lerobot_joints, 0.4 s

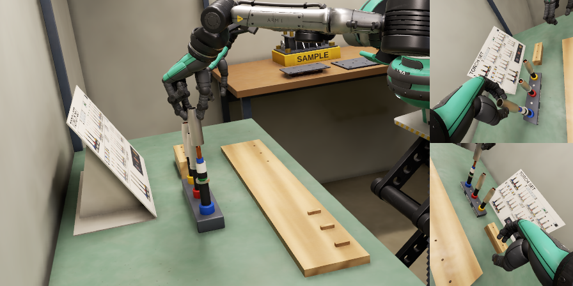R joints 89 72 -68 103 91 -68 0, 529 -288 182, -1 0 -100, 86 52 -1, 34, tips 15 22 124, 24 72 126, 6 71 125, -10 41 66, -22 39 59. L joints 117 29 -101 63 115 -61 -17, 648 93 243, 1 0 -100, -67 74 0, 17, tips 15 -31 124, 23 -62 125, 6 -63 125, -10 -43 56, -22 -41 51. Torso joints 250. Base. Camera 774 1106 519, -15 -93 -32, -97 20 -12
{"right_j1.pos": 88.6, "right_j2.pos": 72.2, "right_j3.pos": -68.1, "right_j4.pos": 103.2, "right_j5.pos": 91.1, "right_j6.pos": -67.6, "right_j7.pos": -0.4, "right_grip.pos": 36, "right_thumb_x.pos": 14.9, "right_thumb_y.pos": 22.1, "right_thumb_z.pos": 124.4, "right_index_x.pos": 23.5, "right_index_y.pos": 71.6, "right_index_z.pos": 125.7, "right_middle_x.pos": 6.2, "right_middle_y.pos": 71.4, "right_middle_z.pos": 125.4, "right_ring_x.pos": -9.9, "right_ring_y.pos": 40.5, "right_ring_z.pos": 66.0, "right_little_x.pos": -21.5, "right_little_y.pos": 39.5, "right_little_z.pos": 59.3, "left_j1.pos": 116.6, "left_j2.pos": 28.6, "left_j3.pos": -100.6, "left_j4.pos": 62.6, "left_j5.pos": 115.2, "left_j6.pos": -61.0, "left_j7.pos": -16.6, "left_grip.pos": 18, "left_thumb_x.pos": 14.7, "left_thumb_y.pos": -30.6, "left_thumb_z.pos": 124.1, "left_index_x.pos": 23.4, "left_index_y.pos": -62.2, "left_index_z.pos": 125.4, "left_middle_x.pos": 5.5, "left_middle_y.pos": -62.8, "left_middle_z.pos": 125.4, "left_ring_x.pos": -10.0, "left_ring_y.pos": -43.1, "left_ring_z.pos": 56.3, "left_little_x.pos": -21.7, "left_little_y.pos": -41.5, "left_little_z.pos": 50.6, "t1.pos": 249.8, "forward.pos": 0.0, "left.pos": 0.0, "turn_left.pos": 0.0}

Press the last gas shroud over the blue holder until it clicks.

{"right_j1.pos": 88.6, "right_j2.pos": 72.2, "right_j3.pos": -68.1, "right_j4.pos": 103.2, "right_j5.pos": 91.1, "right_j6.pos": -67.6, "right_j7.pos": -0.4, "right_grip.pos": 36, "right_thumb_x.pos": 15.2, "right_thumb_y.pos": 21.7, "right_thumb_z.pos": 124.4, "right_index_x.pos": 23.5, "right_index_y.pos": 71.7, "right_index_z.pos": 125.6, "right_middle_x.pos": 6.2, "right_middle_y.pos": 70.9, "right_middle_z.pos": 125.4, "right_ring_x.pos": -9.9, "right_ring_y.pos": 40.7, "right_ring_z.pos": 65.3, "right_little_x.pos": -21.3, "right_little_y.pos": 39.4, "right_little_z.pos": 58.7, "left_j1.pos": 114.2, "left_j2.pos": 30.9, "left_j3.pos": -101.2, "left_j4.pos": 67.4, "left_j5.pos": 112.6, "left_j6.pos": -56.4, "left_j7.pos": -15.0, "left_grip.pos": 2, "left_thumb_x.pos": 15.5, "left_thumb_y.pos": -48.4, "left_thumb_z.pos": 118.2, "left_index_x.pos": 21.9, "left_index_y.pos": -52.7, "left_index_z.pos": 122.5, "left_middle_x.pos": 5.4, "left_middle_y.pos": -53.4, "left_middle_z.pos": 122.0, "left_ring_x.pos": -10.1, "left_ring_y.pos": -43.3, "left_ring_z.pos": 56.2, "left_little_x.pos": -21.1, "left_little_y.pos": -40.7, "left_little_z.pos": 51.1, "t1.pos": 249.8, "forward.pos": 0.0, "left.pos": -0.1, "turn_left.pos": 0.0}
